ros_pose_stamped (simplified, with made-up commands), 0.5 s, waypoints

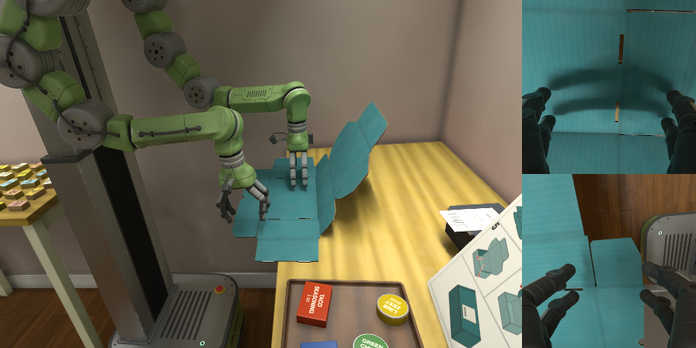R 384 -144 45, 10 1 -99, -99 6 -10, 75, tips 18 -45 146, 18 45 147, -18 46 147, -18 -46 146. L 515 121 29, 0 0 -100, -2 100 0, 126, tips 19 74 147, 18 -74 146, -18 -74 147, -18 74 147. Base. Camera 573 -856 521, -17 88 -44, 98 14 -10
right_pose: {position: {x: 0.3844, y: -0.1443, z: 0.0446}, orientation: {x: -0.687, y: 0.725, z: -0.031, w: 0.040}}
right_gripper: {position: 0.0748}
right_thumb: {thumb_x: 0.0184, thumb_y: -0.0455, thumb_z: 0.1463}
right_index: {index_x: 0.0184, index_y: 0.0453, index_z: 0.1468}
right_middle: {middle_x: -0.0184, middle_y: 0.0456, middle_z: 0.1465}
right_ring: {ring_x: -0.0184, ring_y: -0.0456, ring_z: 0.1464}
left_pose: {position: {x: 0.5147, y: 0.1209, z: 0.0285}, orientation: {x: 0.011, y: -1.000, z: 0.001, w: 0.000}}
left_gripper: {position: 0.1261}
left_thumb: {thumb_x: 0.0185, thumb_y: 0.0738, thumb_z: 0.1469}
left_index: {index_x: 0.0184, index_y: -0.0744, index_z: 0.1463}
left_middle: {middle_x: -0.0184, middle_y: -0.0741, middle_z: 0.1465}
left_ring: {ring_x: -0.0184, ring_y: 0.0740, ring_z: 0.1465}
base: {forward: 0.0000, left: 0.0000, turn_left: 0.000}

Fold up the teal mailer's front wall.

right_pose: {position: {x: 0.3847, y: -0.1445, z: 0.0443}, orientation: {x: -0.687, y: 0.725, z: -0.030, w: 0.040}}
right_gripper: {position: 0.0752}
right_thumb: {thumb_x: 0.0183, thumb_y: -0.0456, thumb_z: 0.1465}
right_index: {index_x: 0.0184, index_y: 0.0457, index_z: 0.1468}
right_middle: {middle_x: -0.0184, middle_y: 0.0459, middle_z: 0.1465}
right_ring: {ring_x: -0.0184, ring_y: -0.0457, ring_z: 0.1463}
left_pose: {position: {x: 0.5337, y: 0.1119, z: 0.0279}, orientation: {x: 0.002, y: -1.000, z: 0.000, w: 0.001}}
left_thumb: {thumb_x: 0.0184, thumb_y: 0.0740, thumb_z: 0.1466}
left_index: {index_x: 0.0184, index_y: -0.0742, index_z: 0.1469}
base: {forward: -0.0172, left: -0.0006, turn_left: 0.020}
